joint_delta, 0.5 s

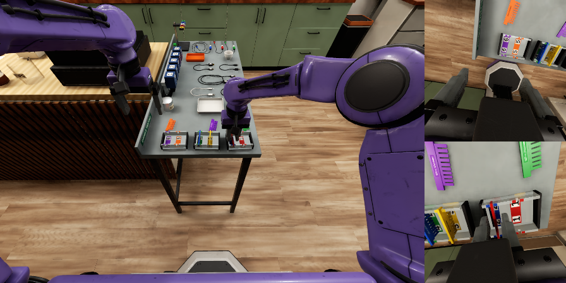R joints 131 -2 25 82 -5 -63 46, 556 -84 39, 0 0 -100, 4 -100 0, 24. L joints 157 4 10 89 16 -81 33, 529 206 205, 0 0 -100, 0 -100 0, 94. Torso joints 691. Camera 126 -1 551, 62 -1 -78, -1 -100 0

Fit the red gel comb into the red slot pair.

R510502503500507487502476 L501500500501500500500500
